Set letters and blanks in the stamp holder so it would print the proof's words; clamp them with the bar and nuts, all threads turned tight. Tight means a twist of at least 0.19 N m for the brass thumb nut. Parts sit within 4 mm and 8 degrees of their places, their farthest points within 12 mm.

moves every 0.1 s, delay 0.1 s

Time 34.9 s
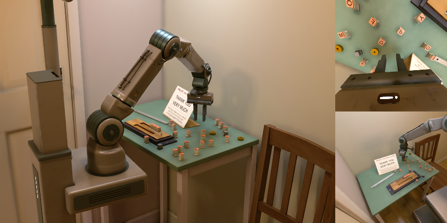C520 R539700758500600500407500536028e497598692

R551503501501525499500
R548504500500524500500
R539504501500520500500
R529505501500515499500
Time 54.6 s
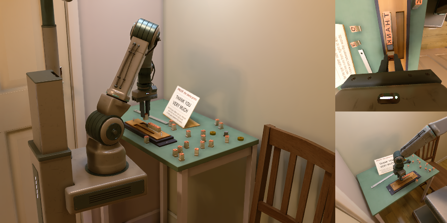C520 R474698767500600500420500440015e479588696

hold
R501505499
R501510499500499500500
R501513500
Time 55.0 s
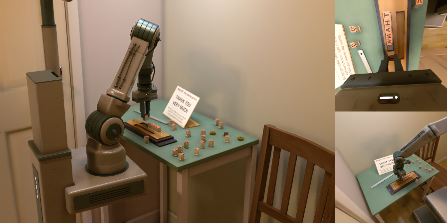C520 R474700767500600500420500440015e479589696

R501514500
R500512499
R500509499
R501506499
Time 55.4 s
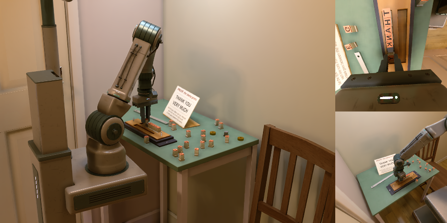C520 R474706767500600500420499440015e481591699

R502505499
R501503499
R501501499
hold
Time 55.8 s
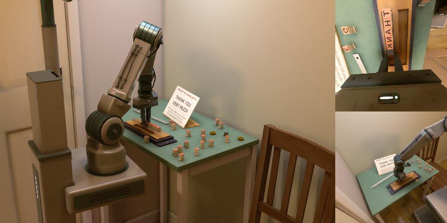C520 R474707767500600500420499440015e481592700

hold
R501500500500500500513
hold
hold
hold
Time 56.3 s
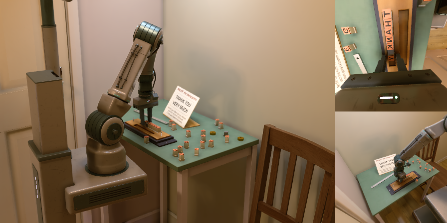C520 R475707767499600500420499440028e481592700

R499498500
R499490500
R501482499
R508484495501503499500
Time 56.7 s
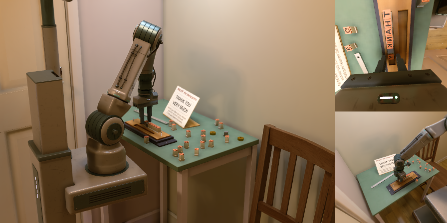C520 R474704767500600500420499440028e481591699

R515492490500508500500
R525496483500512500500
R534497477500516500500
R540497472500519500500
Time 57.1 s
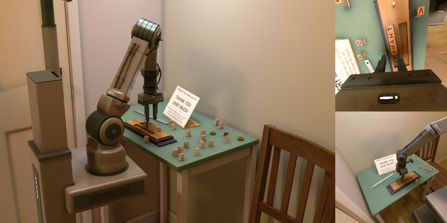C520 R483701762500600500413500451028e480588693

R544498471500521500500
R545499470500522500500
R544499470500521500500
R544499470500521500500
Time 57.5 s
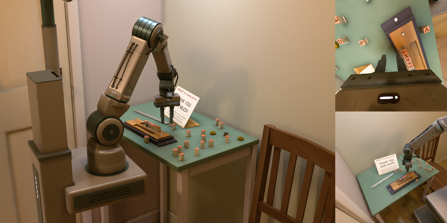C520 R502700749500600500402500480028e482585685

R545500470500521500500
R545500470500521500500e511502485
R545501470500521500500e513504486
R545502470499522500500e513505489
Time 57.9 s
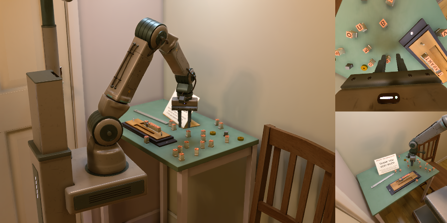C520 R521700736499600501401499512028e485585678

R544503471499521499500
R541504473500520499500
R537504475500518500500
R529505480500514500500
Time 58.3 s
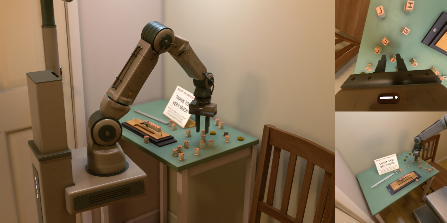C520 R539701724500600500409500542028e491587674

R520505487500509499500
R510503493500505499500
hold
R500500500500500500500
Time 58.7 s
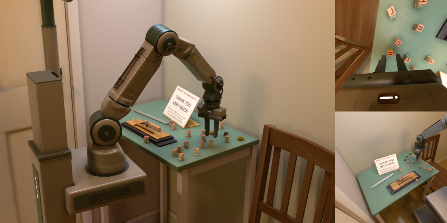C520 R547703719500600500415500552028e495589672

hold
R500501501
R501506500500499500500
R501511500
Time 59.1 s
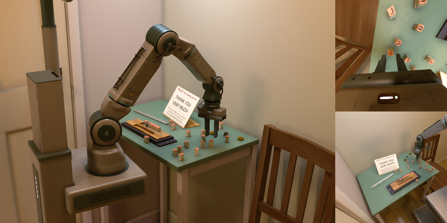C520 R547704719500600500415500552028e495590672

R501515500500499500500
R500516500500499500500
R500514500
R500509500
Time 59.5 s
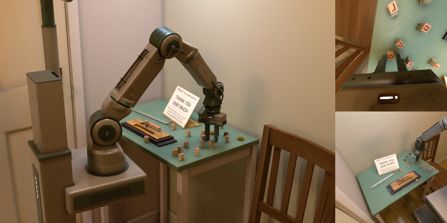C520 R547710719500600500414500551028e498592674

hold
R500501500
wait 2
R500500499500500500484
hold
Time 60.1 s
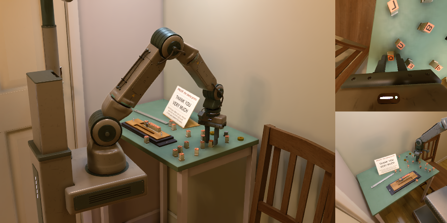C520 R547712719500600500414500551028e499593674

R500500500
hold
R500496500
R500488500
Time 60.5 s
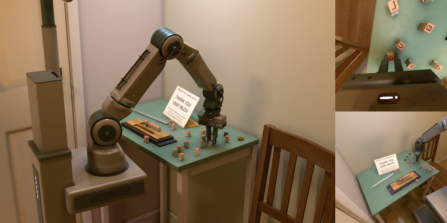C520 R547712719500600500414500551015e499593674

R500480500
R500474500
R496476503500498500500
R490485507500495500500
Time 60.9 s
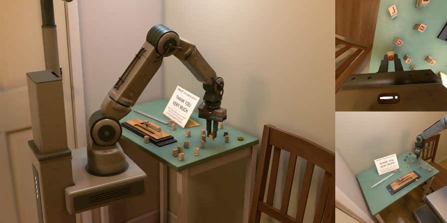C520 R547703719500600500414500551015e496590673

R481493513500492500500
R472495519500488500500
R465495524500485500500
R461496527500483500500
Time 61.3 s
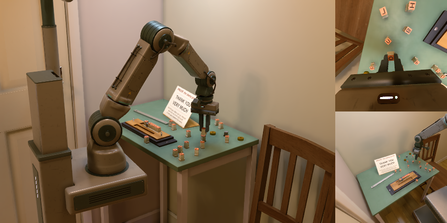C520 R538699725500600500407500538015e491587673

R459497528500481501500
R458498528500481501500
R459498528500482500500
R459499528500482500500
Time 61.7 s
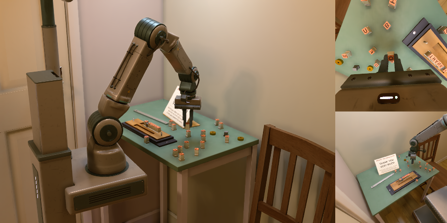C520 R520698738500600500401500511015e485584677

R458500529500482500500
R459500529500482500500e497502513
R459500529500481500500
R459500528500481501500
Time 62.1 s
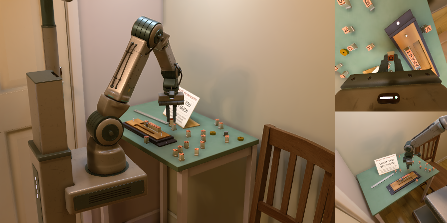C520 R502698750500600500401500484015e482584682

R459501528500482501500
R459501529500482500500
R460501528500482500500
R462500526500483500500
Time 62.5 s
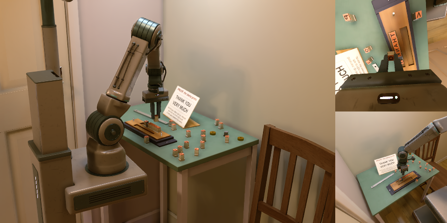C520 R484698762500600500410500457015e480586690

R470501521501487500500
R478501515501490500500
R486501509500494500500
hold
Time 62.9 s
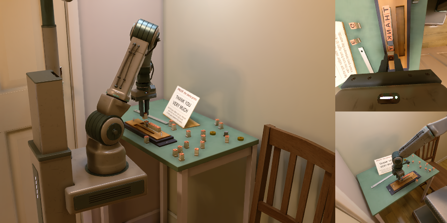C520 R472698771500600500419500441015e478589698

hold
hold
hold
R500504500500499500500
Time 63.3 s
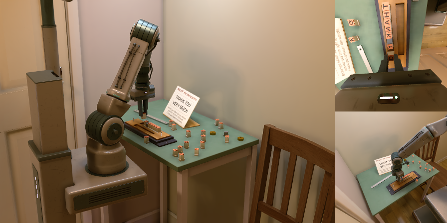C520 R471698771500600500419500441015e478589699

R501509499
R501513499500499501500
R501514499
R501512499
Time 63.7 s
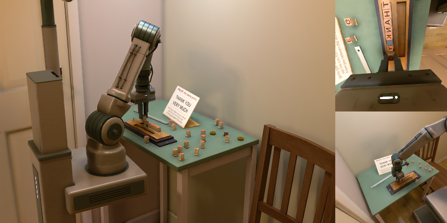C520 R471703771499600500420500440015e479591700

R500510499
R501507500
R501505499
R501502499
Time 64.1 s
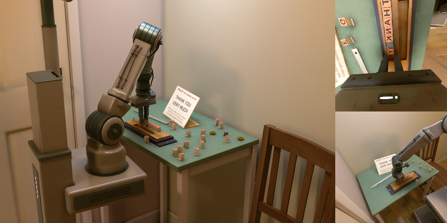C520 R472707771499600500420499440015e481593702

R501501499
R501500499
hold
R501500499500500499500
hold
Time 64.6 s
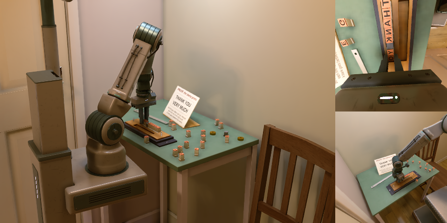C520 R472707770499600500420500440015e481593702

hold
R500500500500500500513
hold
hold
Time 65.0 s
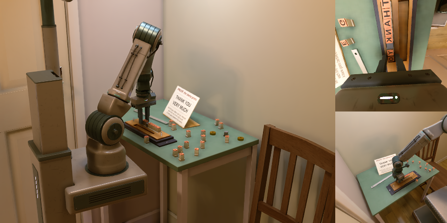C520 R472707770500600500420500440028e480593702

hold
R500498500
R500489500
R501482499500501500500
R506485494500506500500
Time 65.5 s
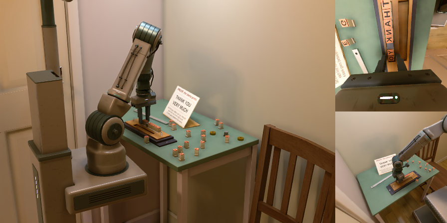C520 R472705770500600500420500440028e480592701

R514492488500512500500
R523496480500520500500
R531497473500526500500
R536497469500531500500
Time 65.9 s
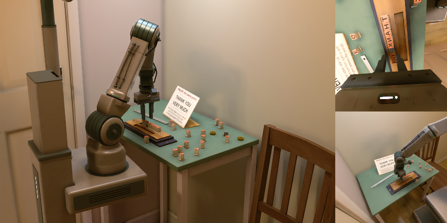C520 R478701765500600500411500454028e479588695

R540498466500534500500
R540499466500535500500
R540499465500535500500
R540499465500535500500
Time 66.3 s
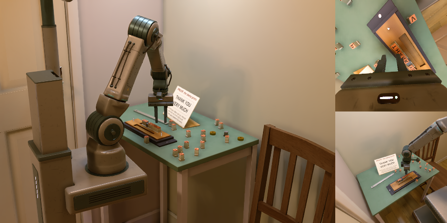C520 R494700751500600500400500502028e478584686

R541499466500535500500
R541501466500535500500
R540501466500535500500
R540502466500535500500
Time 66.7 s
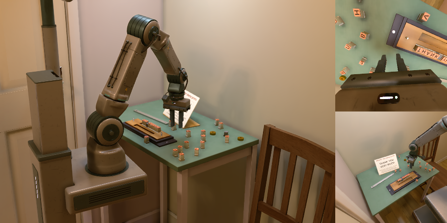C520 R512700737500600500415500552028e478582680

R540502466500534500500e511503490
R538504468500532500500e512504491
R534504471500529499500e511504494
R526505478499522499500
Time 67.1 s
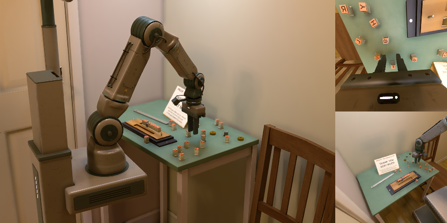C520 R529701722499600501451499587028e482583676

R518505485499516500500
R509503493500508500500
hold
hold
